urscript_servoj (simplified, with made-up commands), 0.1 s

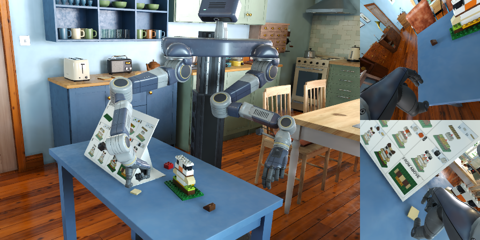R joints 58 75 -111 48 112 -97 -151, 398 -420 35, 0 1 -100, -77 64 0, 24, tips 17 20 107, 17 74 108, 7 44 74, -10 40 66, -21 39 60. L joints -60 62 104 96 -22 -79 -91, 483 96 58, 0 1 -100, -75 67 0, 47, tips 15 -16 124, 24 -77 125, 6 -77 125, -10 -40 66, -21 -39 60. Torso joints 560. Base. Camera 1565 -469 641, -94 18 -28, 17 98 3
right: servoj([1.0066, 1.3132, -1.9293, 0.8439, 1.9479, -1.6920, -2.6272])
right: rq_move(191)
right: set_thumb([0.017, 0.020, 0.107])
right: set_index([0.017, 0.074, 0.108])
right: set_middle([0.007, 0.044, 0.074])
right: set_ring([-0.010, 0.040, 0.066])
right: set_little([-0.021, 0.039, 0.060])
left: servoj([-1.0460, 1.0754, 1.8078, 1.6828, -0.3894, -1.3810, -1.5857])
left: rq_move(131)
left: set_thumb([0.015, -0.016, 0.124])
left: set_index([0.024, -0.077, 0.125])
left: set_middle([0.006, -0.077, 0.125])
left: set_ring([-0.010, -0.040, 0.066])
left: set_little([-0.021, -0.039, 0.060])
set_torso([0.560])
set_base([0.000, 0.000, 0.0000])

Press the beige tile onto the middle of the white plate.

right: servoj([1.0046, 1.3110, -1.9299, 0.8415, 1.9454, -1.6905, -2.6300])
right: rq_move(190)
right: set_index([0.017, 0.074, 0.107])
left: set_thumb([0.015, -0.015, 0.124])
left: set_middle([0.006, -0.078, 0.125])
left: set_little([-0.021, -0.039, 0.059])
set_base([0.000, 0.000, -0.0001])
